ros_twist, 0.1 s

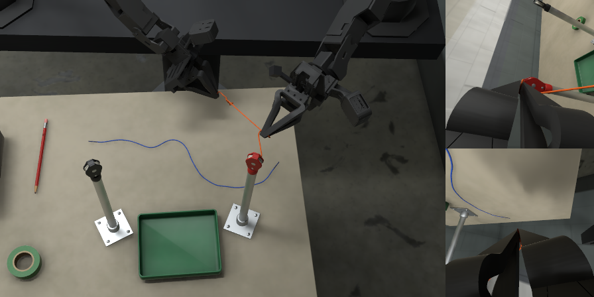R 358 56 91, 40 70 -59, -92 25 -31, 2. L 573 135 323, 77 -62 -15, -16 4 -99, 2. Camera 1031 22 1178, -45 4 -89, 1 100 4

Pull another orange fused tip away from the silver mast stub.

right_twist: {linear: {x: -0.083, y: 0.005, z: -0.014}, angular: {x: -0.18, y: -0.01, z: 0.19}}
right_gripper: {position: 0.001}
left_twist: {linear: {x: 0.000, y: 0.000, z: 0.000}, angular: {x: 0.00, y: 0.00, z: 0.00}}
left_gripper: {position: 0.001}
